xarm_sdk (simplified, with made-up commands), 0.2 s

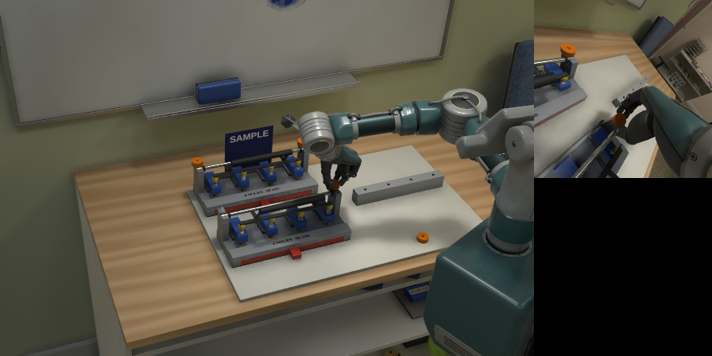R 573 -185 119, 0 -1 -100, 2 -100 1, 19, tips 14 30 124, 23 65 125, 6 63 125, -10 42 56, -22 42 51. Camera -320 953 1197, 56 -57 -60, -69 -72 4
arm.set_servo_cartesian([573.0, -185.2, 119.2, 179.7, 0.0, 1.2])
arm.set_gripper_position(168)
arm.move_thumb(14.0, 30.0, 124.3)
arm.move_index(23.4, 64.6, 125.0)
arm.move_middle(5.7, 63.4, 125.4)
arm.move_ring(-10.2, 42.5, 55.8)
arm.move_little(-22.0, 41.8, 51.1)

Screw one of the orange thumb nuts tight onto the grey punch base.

arm.set_servo_cartesian([572.9, -186.0, 119.9, 179.7, 0.2, -1.0])
arm.set_gripper_position(33)
arm.move_thumb(17.6, 46.4, 119.2)
arm.move_index(21.9, 57.7, 123.1)
arm.move_middle(5.5, 56.5, 122.0)
arm.move_ring(-10.3, 42.6, 55.6)
arm.move_little(-21.3, 41.0, 51.8)
